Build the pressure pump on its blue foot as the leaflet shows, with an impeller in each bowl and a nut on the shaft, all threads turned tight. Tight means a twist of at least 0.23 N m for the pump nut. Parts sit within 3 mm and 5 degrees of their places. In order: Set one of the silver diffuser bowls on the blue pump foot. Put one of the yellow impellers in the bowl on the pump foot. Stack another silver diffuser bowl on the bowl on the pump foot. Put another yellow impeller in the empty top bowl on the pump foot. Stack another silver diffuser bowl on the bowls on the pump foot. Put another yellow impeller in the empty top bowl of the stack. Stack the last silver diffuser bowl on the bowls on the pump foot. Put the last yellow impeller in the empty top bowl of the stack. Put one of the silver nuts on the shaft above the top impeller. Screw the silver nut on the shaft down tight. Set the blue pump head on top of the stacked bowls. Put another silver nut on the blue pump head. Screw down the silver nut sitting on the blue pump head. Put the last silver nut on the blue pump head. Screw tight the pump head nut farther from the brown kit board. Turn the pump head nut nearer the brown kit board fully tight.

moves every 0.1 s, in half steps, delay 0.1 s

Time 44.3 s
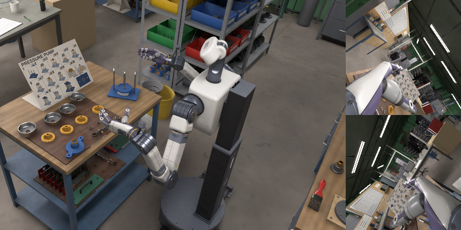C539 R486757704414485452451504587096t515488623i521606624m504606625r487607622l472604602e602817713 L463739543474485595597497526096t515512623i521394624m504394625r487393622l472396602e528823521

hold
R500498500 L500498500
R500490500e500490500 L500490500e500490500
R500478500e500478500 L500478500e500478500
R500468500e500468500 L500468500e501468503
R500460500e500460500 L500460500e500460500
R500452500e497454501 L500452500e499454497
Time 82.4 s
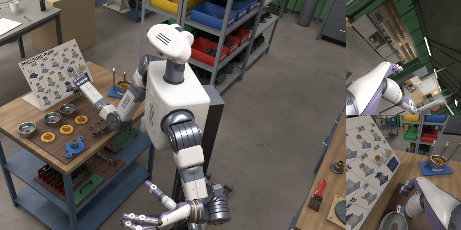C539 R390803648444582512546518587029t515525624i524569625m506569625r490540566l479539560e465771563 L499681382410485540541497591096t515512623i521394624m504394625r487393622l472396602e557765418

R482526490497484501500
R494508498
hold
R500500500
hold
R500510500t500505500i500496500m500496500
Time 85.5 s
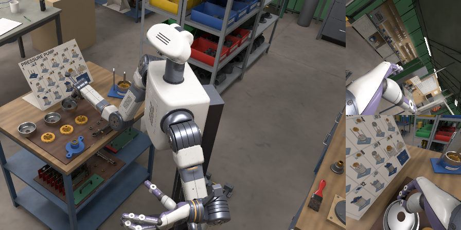C539 R386806646442581502532520593000t512541624i522549624m510555625r490540558l479539553e468772565 L499681382410485540541497591096t515512623i521394624m504394625r487393622l472396602e557765419

R553422551498476499500t511530484m495485491r499501499l500501499
R560428560497472501500
R565430564497468501500t513530485i500490496m495484491r500501499
R565430564498468499500
R563430563498468499500t514530484m495483490r500501499l500501499e537490592
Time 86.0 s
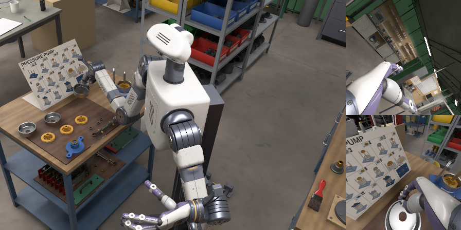C539 R400787659443581488510521597000t511541623i521549624m510555625r490541557l479540552e474774578 L499681382410485540541497591096t515512623i521394624m504394625r487393622l472396602e557765419

R564432561498468499500
R565432564498468499500
R565438564498470499500
R568448569498470499500
R573460573499468497500t514530484r500501500l500501500
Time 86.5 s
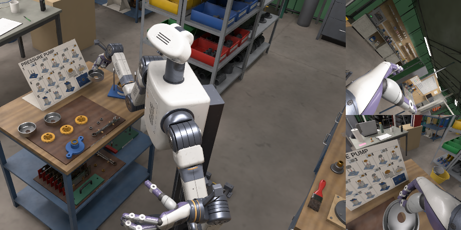C539 R417771674449582472483522596000t512541623i523549624m508555624r490542556l478541551e483769600 L499681382410485540541497591096t515512623i521394624m504394625r487393622l472396602e557765419

R577478574499468497500
R578492576499468497500
R580500577498470499500
R578504576498470499500
R575510571499472497500
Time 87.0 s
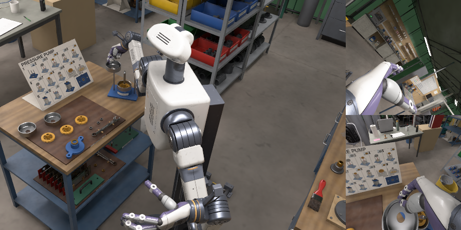C539 R437768693460582458457523587000t513541623i523550625m508555624r490543556l478542551e492759620 L499681382410485540541497591096t515512623i521394624m504394625r487393622l472396602e557765419

R565516564501476498500t515530484m497482490
R548528545501486498500
R529536527
R513526511501500498500
Rm498484491
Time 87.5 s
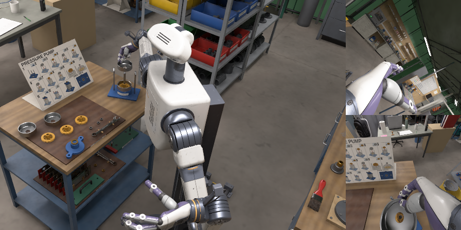C539 R450775705467582453445524580000t514541624i523550625m507554624r490543556l478542551e497748631 L499681382410485540541498591096t515512623i521394624m504394625r487393622l472396602e557765419

hold
hold
hold
R502522501494502500500
R504546501489504503500
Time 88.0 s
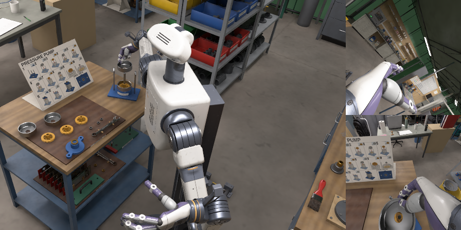C539 R450775705467582453445524580000t515541624i523551625m506554624r490543556l478542551e498748631 L499681382410485540541497591096t515512623i521394624m504394625r487393622l472396602e557765419

R504570499
R503580499
R501586498498500499500
R500580500
R500564500
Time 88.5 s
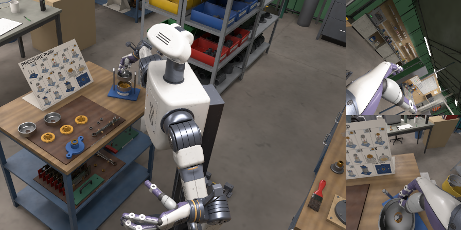C539 R451795705465579449446527579000t515540624i523551625m506554624r490543556l478542551e497748631 L499681382410485540541497591096t515512623i521394624m504394625r487393622l472396602e557765419

R502546501
R502524501
hold
hold
hold
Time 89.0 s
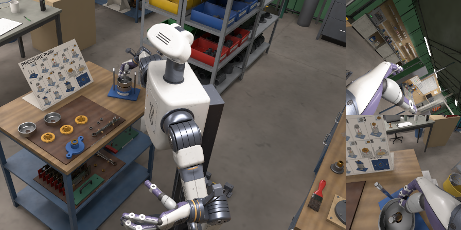C539 R451803705465579449446527580000t515540624i523551625m506554624r490543556l478542551e496747632 L499681382410485540541497591096t515512623i521394624m504394625r487393622l472396602e557765419

hold
R500502500501500503500
R502506501501500504500
R502508501t513531483i497487493m499485492
R502506501
R500502500i496488494m499486493
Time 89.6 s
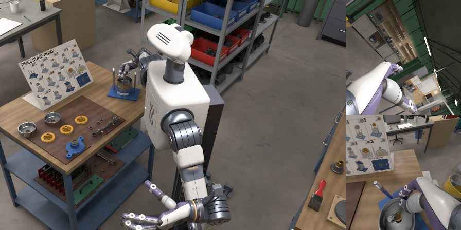C539 R451804705463578450445526580000t516540624i524551625m506554624r490543556l478542551e496747632 L499681382410485540541497591096t515512623i521394624m504394625r487393622l472396602e557765419

Ri493489495m502489494
Rt510531483m503491495
Ri495487494m504491496
R498500499t509529484i497484492m500487493
hold
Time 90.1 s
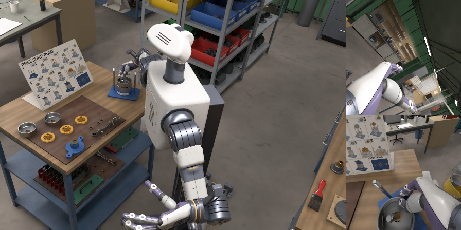C539 R451805705464578450445525580000t518541624i523553625m505554624r490543556l478542551e496747632 L499681382410485540541497591096t515512623i521394624m504394625r487393622l472396602e557765419

hold
R500490500t508530484i495487494m501488494
R501484498
R501484498
hold
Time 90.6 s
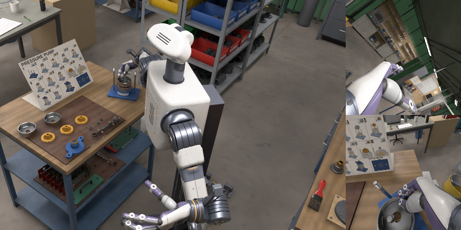C539 R451804705463578450445526580000t519540624i527551625m504554624r490543556l478542551e496747632 L499681382410485540541497591096t515512623i521394624m504394625r487393622l472396602e557765419

R500496500
Rt506530484
hold
R502500501501500498500i493486493
R503502503506498496500
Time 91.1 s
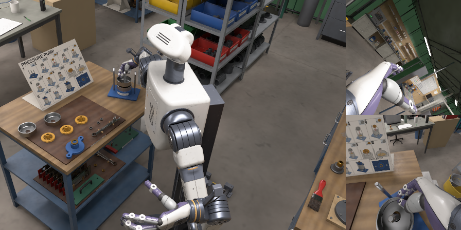C539 R451803705463578450445526580000t519540624i527551625m504554624r490543556l478542551e496748631 L499681382410485540541497591096t515512623i521394624m504394625r487393622l472396602e557765419

R503504503508498494500
R503504503506498496500t505530485
R502508501503500497500
R502508501501500498500
R501508498
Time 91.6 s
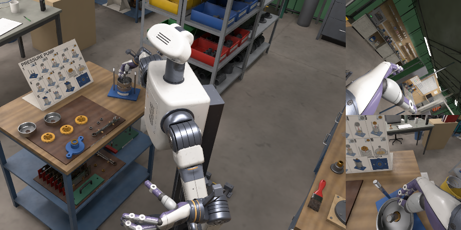C539 R452804706467582453445523580000t518540624i527550624m504554624r490543556l478542551e496748631 L499681382410485540541497591096t515512623i521394624m504394625r487393622l472396602e557765419

hold
Rt504531484i492486493
hold
hold
R500500500500500500500t502516494i497492497m501494497
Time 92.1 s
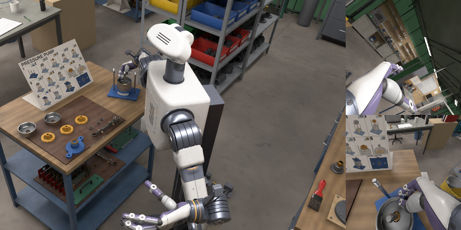C539 R452805706467582453445524580000t518540624i525551625m504553624r490543556l478542551e496748631 L499681382410485540541497591096t515512623i521394624m504394625r487393622l472396602e557765419

Rt501500500i502499500m500499500
Rt501498500i502502500m500502500
Rt501496500i502504499m499504500
Rt499495499i501509500m500507500r500499502l500499501
Rt498495500i500508500m501507501r500500504l501498505
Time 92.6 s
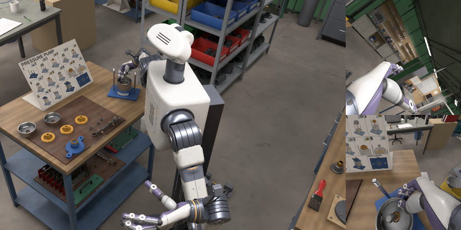C539 R452805706467582453445524580003t518537624i527553624m503556624r490543556l478542551e496748631 L499681382410485540541497591096t515512623i521394624m504394625r487393622l472396602e557765419

Rt497497500i498506501m502503501r500499503l500499503
Rm502501501r500498506l501498505
R500490500i497501500r500498505l501499504
R500470500i498500500m501500500
R500444500r500500502l500500502
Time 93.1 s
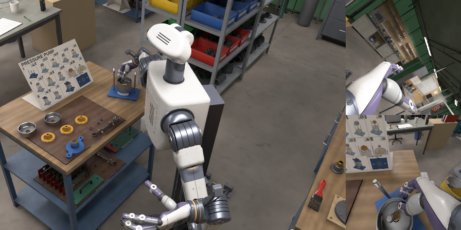C539 R452804706467582453445524580013t516533624i525561625m506561625r490540563l479539557e496748631 L499681382410485540541497591096t515512623i521394624m504394625r487393622l472396602e557765419

R500418500r500500502l500500502
R501404498
R501400498
R500412500
R500430500
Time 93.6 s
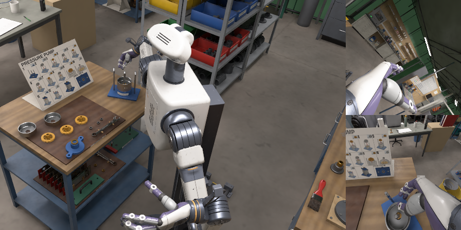C539 R452782706467582454445523580013t515533624i524561625m506560625r490540566l479539560e499749630 L499681382410485540541497591096t515512623i521394624m504394625r487393622l472396602e557765419

R500454500
R500478500
hold
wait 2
Rt500499501i500502501
Rt499490502i499513503m500495496
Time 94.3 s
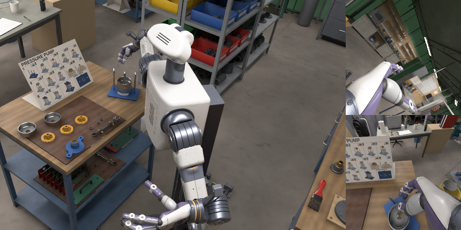C539 R452774706467582453445524580013t515533624i524561625m506560625r490540566l479539560e499747632 L499681382410485540541497591096t515512623i521394624m504394625r487393622l472396602e557765419

Rt499474503i499529503m499482476
Rt500465500i493535499m499484461
Rt500465497i493532496m500491461
Rm501500473
Rt500488497i496509497m501500487
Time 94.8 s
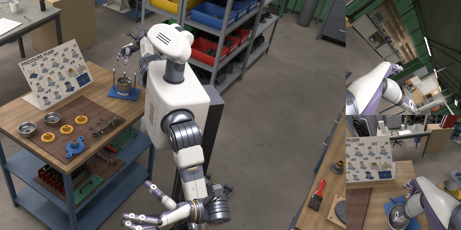C539 R452774706467582453445524580062t515496625i518600625m505544584r490540566l479539560e499747632 L499681382410485540541497591096t515512623i521394624m504394625r487393622l472396602e557765419

hold
Rm500500498
Rm500500499
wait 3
R487500475502504501500t500511501i500482502e491528476
R473500447503506503500
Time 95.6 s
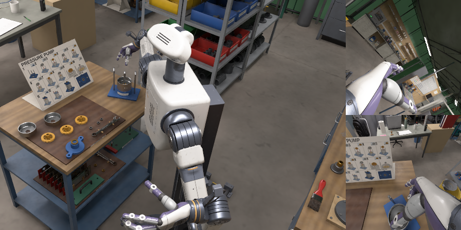C539 R452774705467582453445524580072t515488623i515605624m506543574r490540566l479539560e499747632 L499681382410485540541497591096t515512623i521394624m504394625r487393622l472396602e557765419

R459500421505508504500t500513501i500484501
R451500406505510504500t500512500i500489500
R447500398505512504500t500513500i500489500
R448500396503512505500t500512500i500495500
R447500398504512506500t500505500i500495500
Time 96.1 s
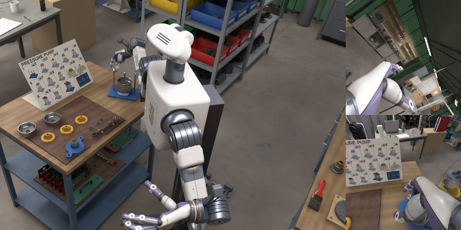C539 R440774684461583461453518586038t515509624i515580625m506543574r490540566l479539560e496763614 L499681382410485540541497591096t515512623i521394624m504394625r487393622l472396602e557765419

R449502401505512504500t500504500
R447506400505512504500t500503500
R447510398503512503500t500503500
R449518401505512504500i500497500
R451526401505512504500t501507499i501491499m500500498r500500498l500500498
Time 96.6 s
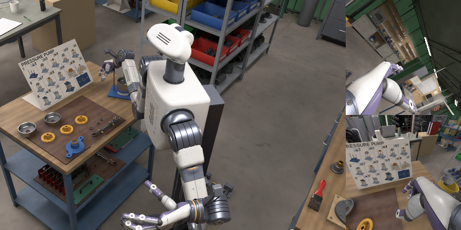C539 R426776658454583470463513592031t515515624i515577626m506543574r490540566l479539560e492774591 L499681382410485540541497591096t515512623i521394624m504394625r487393622l472396602e557765419

R452534404505510504500t500501500i500501500m500501500r500500501l501500500
R452538404505510504500i500503500m500500501r500500501
R451544406505512504500m500500501r500500501l500500501e518506407
R452548408506512502500e545504433
R458556417506512502500e561502457
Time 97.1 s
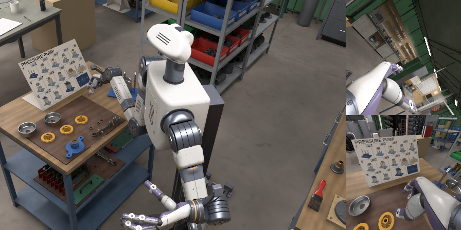C539 R413785634449583479472507596029t515516624i515577625m506543575r490540566l479539560e491778564 L498681382410485540541497591096t515512623i521394624m504394625r487393622l472396602e557765419

R463564427505512504500e560498471
R473578447505512504500e558498492
R484586467506510502500e552498509
R491580482504508501500e539498515
R495562490504508501500e525498513
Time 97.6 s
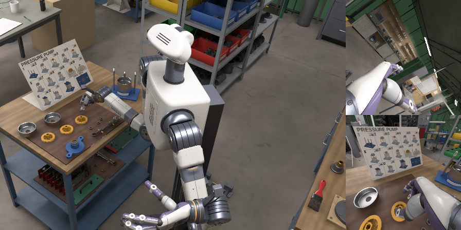C539 R405804620446583489482501598030t515516624i515578625m506543574r490540566l479539560e506778558 L499681382410485540541497591096t515512623i521394624m504394625r487393622l472396602e557765419

R499534496
R501512498
hold
hold
hold
R500516500500498500500t500506500i500495500e511500518
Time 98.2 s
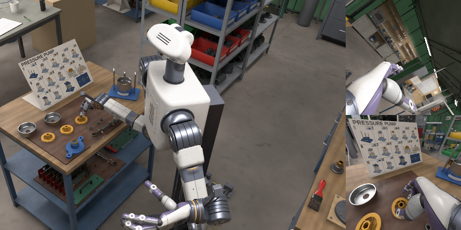C539 R405810619445583492485500599030t515516624i515578625m506543574r490540566l479539560e509778559 L499681382410485540541497591096t515512623i521394624m504394625r487393622l472396602e557765419

R500532500e520500534
R502542501500496500500t500506500i500495500e522498541
R500542500t500505500i500495500e519498538
R500536500t500504500i500495500e513498530
R500528500t500504500i500495500e508498520
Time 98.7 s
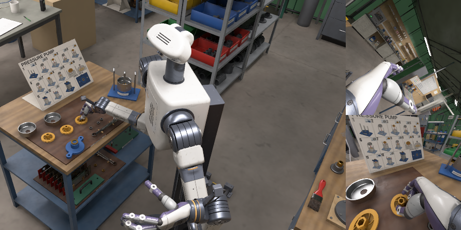C539 R405818619445583491483500598019t515523624i515571626m506543574r490540566l479539560e513778567 L499681382410485540541497591096t515512623i521394624m504394625r487393622l472396602e557765419

R500514500t500504500i500495500
Rt500504500i500495500
R500500500t500505500i500495500
Rt500505500i500495500
Rt500505500i500494500
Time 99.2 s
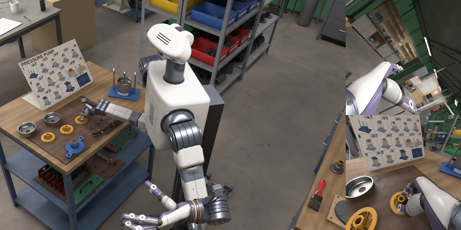C539 R405821619445583491483500598010t515529625i516564626m506543574r490540566l479539560e514777569 L499681382410485540541497591096t515512623i521394624m504394625r487393622l472396602e557765419

Rt500505500i500494500
Rt500504498i500495498
Rt501511496i502489496m500500497r500500498l500500498
Rt502517494i503484493r500500497l501500497
R500486500t502518494i503484494m500500497e507498517
R500462500m500500497r500500497l501501497e516494541
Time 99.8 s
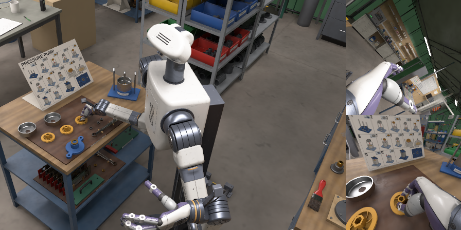C539 R405821619445583491483500598006t515531624i516561625m506544572r490540564l479539558e514777569 L499681382410485540541497591096t515512623i521394624m504394625r487393622l472396602e557765419

R501436503m500500497r500500497e522490568
R503416505498502499500m500500497l500500498e522484587
R511410516498514499500m500500497r500500497l500500498e517478590
R525412533500530500500e507478580
R538420551500544500500m500500497r500501497l500501498e498482563
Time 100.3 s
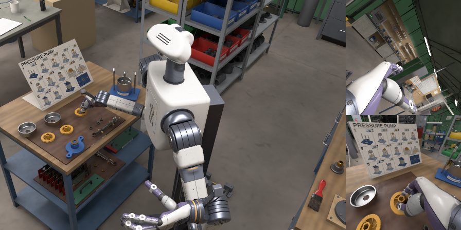C539 R406805621445583493487500599006t515532624i516561625m506544568r490540560l479540555e518774585 L499681382410485540541497591096t515512623i521394624m504394625r487393622l472396602e557765419

R544424563500554500500e483494532
R547428568500560500500m500500497r500501498l500501498e466506501
R548430571500562500500e451512488
R550432571500562500500m500501498r499501498e441514489
R548432573500562500500e428512489
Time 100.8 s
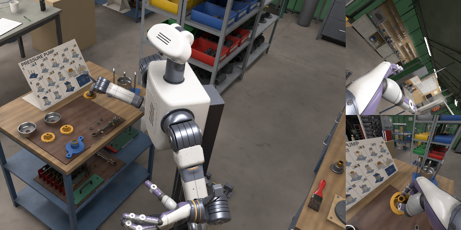C539 R417785637447583518532500595006t515532624i516561625m506544564r491541557l479541552e513773592 L499681382410484540541497591096t515512623i521394624m504394625r487393622l472396602e557765419

R549434573500562500500e418508494
R549436575500564500500e404504485
R550448578501564498500e391502472
R551462580499564497500e385496466
R555480583499562497500e387486471
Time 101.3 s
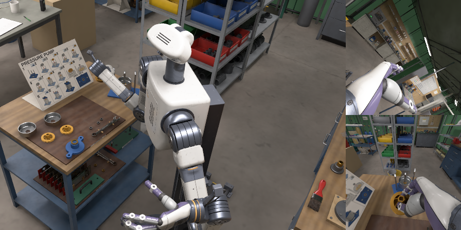C539 R431769656463582543576500565006t515532624i516561625m506545563r490542556l478541551e492775589 L499681382410485540541498591096t515512623i521394624m504394625r487393622l472396602e557765419

R557494588501562498500e390476482
R560504594501564498500e390464495
R560508594500562500500e393452513
R558512591500560500500e410444537
R556518586501554498500e444448561
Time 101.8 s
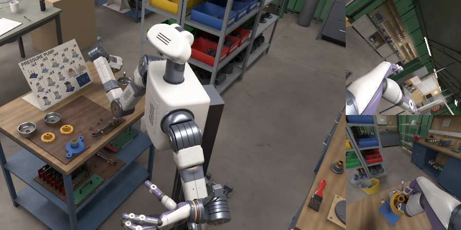C539 R446767679490583555599501516006t515532624i516561625m506545563r490542556l478541551e464768587 L499681382410485540541497591096t515512623i521394624m504394625r487393622l472396602e557765419

R546526572501542498500
R532538549500522500500
R517536525
R508520507
hold
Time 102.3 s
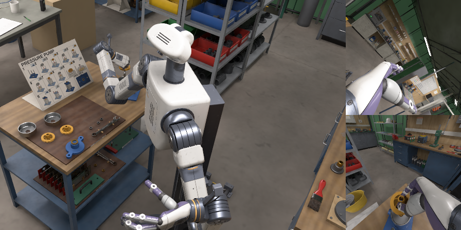C539 R457774695507583555599500487006t515532624i516561625m506545563r490542556l478541551e457760598 L499681382410485540541498591096t515512623i521394624m504394625r487393622l472396602e557765419

hold
hold
R499514502497504501500
R497528501494508504500
R498532499494508504500
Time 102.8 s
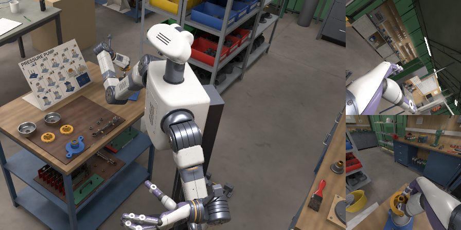C539 R457775695507583555599500486006t515532624i516561625m506545563r490542556l478541551e458760598 L499681382410485540541497591096t515512623i521394624m504394625r487393622l472396602e557765419

R498528499
R498524499
R501524498
R503524499
R500530500
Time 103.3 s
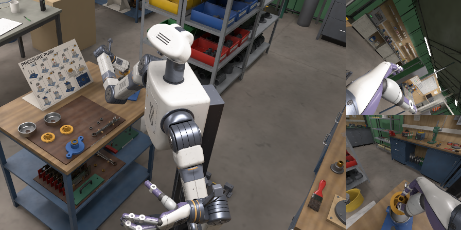C539 R457783695508585553598502483006t515532624i516561625m506545563r490542556l478541551e457760598 L499681382410485540541497591096t515512623i521394624m504394625r487393622l472396602e557765419

R500548500
R500564500
R500572500t503517495r500501500l500501499
R500566500
R501552498
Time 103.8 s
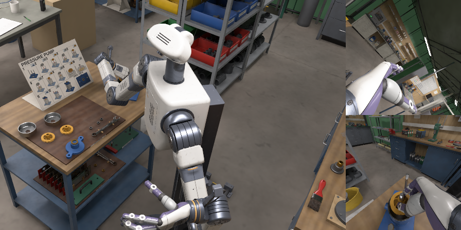C539 R457796695508585553598502483006t515532624i516561625m506545563r490542556l478541551e459761598 L499681382410485540541497591096t515512623i521394624m504394625r487393622l472396602e557765419

R500534500
R500516500
hold
hold
Rt501509498i501492498
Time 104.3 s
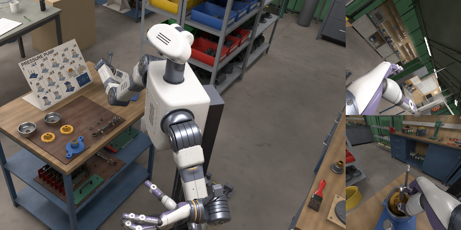C539 R457804695508585553598502483006t516532624i516561625m506545563r490543556l478542551e460762598 L499681382410485540541497591096t515512623i521394624m504394625r487393622l472396602e557765419

Rt499500500i500499500
Rt500498500i500502500
Rt500496500i500504500
Rt500495500i500506500m500500502r500499502l500499501
Ri499506500m500500504r500497503l501497503
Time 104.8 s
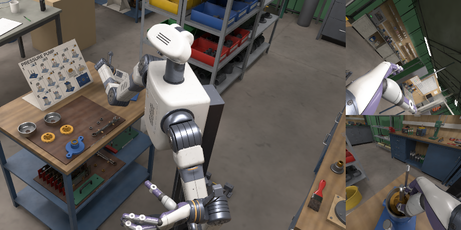C539 R457803695508585553598502483010t516529624i516563625m506545563r490543556l478542551e460762598 L499681382410485540541497591096t515512623i521394624m504394625r487393622l472396602e557765419

Ri499503500m500500506r500498506l500499504
Rm500500506r500499504l501498504
R500488500r500500503l501499506
R500470500r500500502
R500446500m500500502r500500502
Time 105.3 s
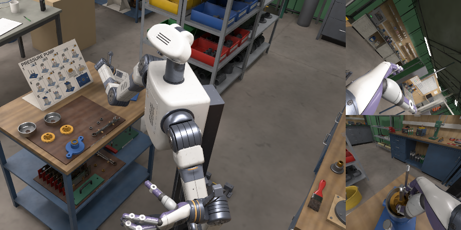C539 R457803695508585553598502483016t515525625i515568625m506545570r490540562l479539556e460762598 L499681382410485540541497591096t515512623i521394624m504394625r487393622l472396602e557765419

R500426500m500500502r500500502
R498412499r500500502
R498408499m500500502r500500502
R499416502r500500502
R499434502
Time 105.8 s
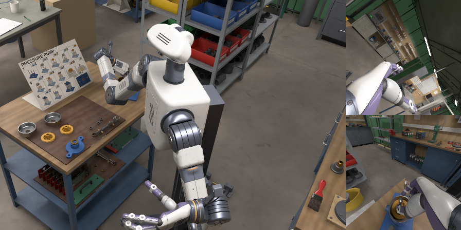C539 R457784695507585553598502483016t515525625i515568625m506544572r490540565l479539559e457760598 L499681382410485540541497591096t515512623i521394624m504394625r487393622l472396602e557765419

R500458500m500499501
R500482500
hold
hold
hold
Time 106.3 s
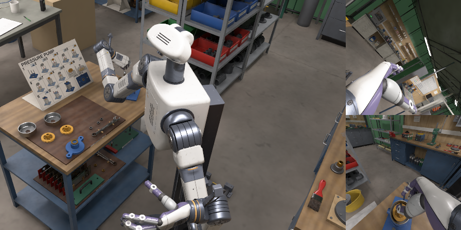C539 R457774695508585553598502483016t515525625i515568625m507543574r490540566l479539559e455758599 L499681382410485540541497591096t515512623i521394624m504394625r487393622l472396602e557765419

Rt500499500i500502500m500500501
R500500500t499492501i500511502m499501509
Rt499478502i501524502m498514535
Rt500472501i504531500m497543548
Rt501471497i505524497m498557540
Ri506515497m502548518
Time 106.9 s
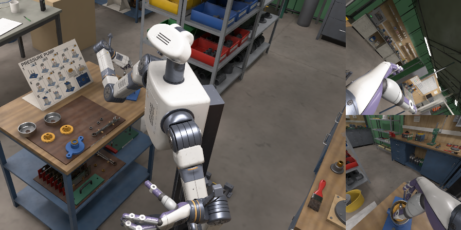C539 R457774695508585553598502483064t515501626i517595627m504566617r490540566l479539559e455758599 L499681382410485540541497591096t515512623i521394624m504394625r487393622l472396602e557765419

Rt500490497i505507498m503527502
Rm502511499
hold
hold
hold
R479508480499488502500t500516501i500485501m500489500
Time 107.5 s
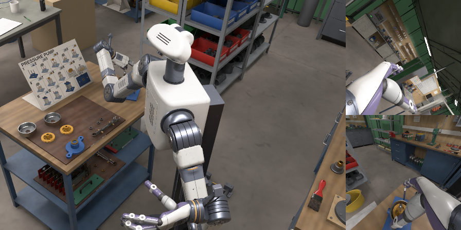C539 R457774695508585553598502483096t515488623i523605624m506606625r490540566l479539559e455758599 L499681382410485540541497591096t515512623i521394624m504394625r487393622l472396602e557765419

R454514460499476504500t500518501i500484501m500488500
R432522439499466504500t500516501i500486501m500488500e507532433
R421522432501460504500t500513500i500488500m500488500
R416528428501456504500t500514500i500488500m500488500
R414528429500456506500t500514500i500489500m500488500
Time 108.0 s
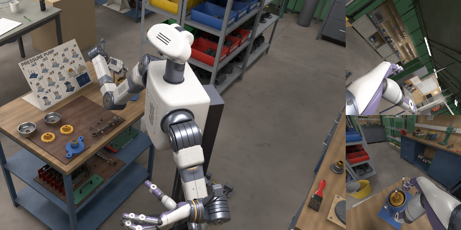C539 R444778684494585552600505504069t515506624i523588626m506592625r490540566l479539559e456764588 L499681382410485540541497591096t515512623i521394624m504394625r487393622l472396602e557765419

R416528430500456506500t500511500i500488500m500488500
R416528430500456506500t500508500i500493500m500488500
R416528430500456506500t500501500i500495500m500489500e525518445
R414528429498456506500t500502500i500497500m500495500
R414528429498454506500m500499500
